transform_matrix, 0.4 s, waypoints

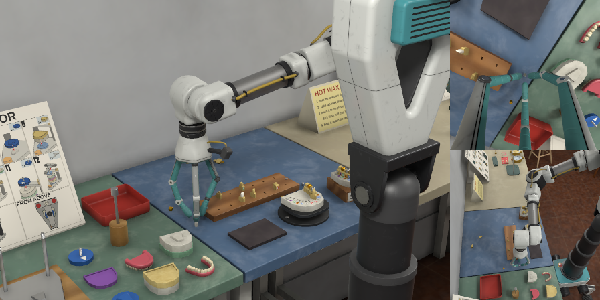R 489 95 33, 0 0 -100, 0 100 0, 16, tips 0 -14 199, 12 7 199, -13 8 199. Base. Camera -753 879 869, 74 -52 -42, -58 -82 -1
matrix: -1.000 -0.003 -0.001 0.489 -0.003 1.000 -0.002 0.095 0.001 -0.002 -1.000 0.033; gripper: 0.016; thumb: 0.000 -0.014 0.199; index: 0.012 0.007 0.199; middle: -0.013 0.008 0.199
base: 0.000 0.000 0.000

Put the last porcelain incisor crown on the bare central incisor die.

matrix: -1.000 -0.003 -0.001 0.489 -0.003 1.000 -0.002 0.094 0.001 -0.002 -1.000 0.012; gripper: 0.007; thumb: 0.000 -0.011 0.198; index: 0.008 0.005 0.198; middle: -0.009 0.005 0.199
